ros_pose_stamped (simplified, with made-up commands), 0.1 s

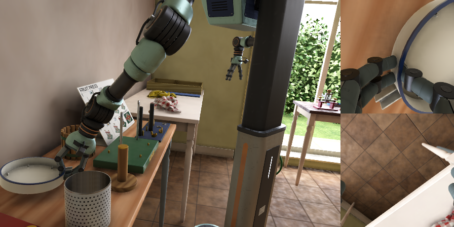R 425 -590 1067, 0 0 -100, 0 100 0, 126, tips 0 -75 146, 12 74 147, -12 74 147. L 202 636 820, 22 40 -89, 43 78 46, 0, tips 0 6 145, 12 -7 146, -12 -8 146. Base. Camera -544 894 1228, 71 -66 -25, -67 -74 7
right_pose: {position: {x: 0.4248, y: -0.5898, z: 1.0670}, orientation: {x: 0.000, y: -1.000, z: 0.000, w: 0.001}}
right_gripper: {position: 0.1261}
right_thumb: {thumb_x: 0.0000, thumb_y: -0.0749, thumb_z: 0.1456}
right_index: {index_x: 0.0115, index_y: 0.0736, index_z: 0.1467}
right_middle: {middle_x: -0.0115, middle_y: 0.0736, middle_z: 0.1467}
left_pose: {position: {x: 0.2018, y: 0.6361, z: 0.8201}, orientation: {x: 0.241, y: 0.941, z: 0.230, w: 0.060}}
left_gripper: {position: 0.0000}
left_thumb: {thumb_x: 0.0000, thumb_y: 0.0057, thumb_z: 0.1449}
left_index: {index_x: 0.0115, index_y: -0.0069, index_z: 0.1458}
left_middle: {middle_x: -0.0115, middle_y: -0.0081, middle_z: 0.1459}
base: {forward: 0.0000, left: 0.0000, turn_left: 0.000}

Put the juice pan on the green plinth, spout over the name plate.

right_pose: {position: {x: 0.4249, y: -0.5901, z: 1.0667}, orientation: {x: 0.000, y: -1.000, z: -0.001, w: 0.001}}
left_pose: {position: {x: 0.2241, y: 0.6110, z: 0.8474}, orientation: {x: 0.266, y: 0.933, z: 0.232, w: 0.066}}
left_thumb: {thumb_x: 0.0000, thumb_y: -0.0241, thumb_z: 0.1242}
left_index: {index_x: 0.0115, index_y: 0.0156, index_z: 0.1332}
left_middle: {middle_x: -0.0115, middle_y: 0.0157, middle_z: 0.1330}
